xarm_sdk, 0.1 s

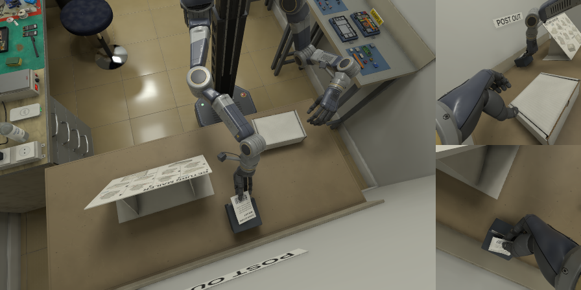R 788 -239 123, 88 -24 -41, -43 -1 -90, 0, tips 15 39 124, 21 48 125, 4 52 125, -13 53 124, -28 49 109. L 550 162 158, 14 -48 -87, -79 47 -39, 50, tips 14 -14 124, 21 -79 125, 4 -80 125, -13 -80 122, -27 -82 109. Base. Camera 858 -378 983, -33 13 -94, 28 96 3
right.set_servo_cartesian([788.4, -239.2, 123.3, -114.5, -6.2, -102.6])
right.set_gripper_position(0)
right.move_thumb(14.6, 39.0, 124.3)
right.move_index(21.5, 48.1, 124.8)
right.move_middle(4.4, 51.9, 125.4)
right.move_ring(-13.4, 53.1, 124.1)
right.move_little(-27.6, 48.9, 109.5)
left.set_servo_cartesian([550.4, 162.1, 158.1, -155.9, -18.1, -128.4])
left.set_gripper_position(445)
left.move_thumb(14.5, -14.1, 124.4)
left.move_index(21.2, -79.1, 125.3)
left.move_middle(4.2, -79.7, 125.4)
left.move_ring(-12.7, -80.3, 122.0)
left.move_little(-27.1, -81.8, 109.3)
base.move(0.0, 0.0, 0.0)

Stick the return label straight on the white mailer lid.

right.set_servo_cartesian([791.9, -238.1, 165.1, -114.4, -5.8, -102.6])
right.move_thumb(17.6, 56.0, 117.3)
right.move_index(20.8, 43.3, 122.8)
right.move_middle(4.8, 45.9, 122.1)
right.move_ring(-12.4, 45.1, 120.1)
right.move_little(-27.7, 48.8, 109.5)
left.set_servo_cartesian([548.1, 162.7, 159.0, -155.8, -18.1, -128.5])
left.set_gripper_position(444)
left.move_thumb(14.4, -14.5, 124.4)
left.move_index(21.4, -78.9, 125.2)
left.move_middle(4.2, -79.6, 125.4)
left.move_ring(-12.7, -80.2, 122.0)
base.move(-0.1, 0.0, 0.0)
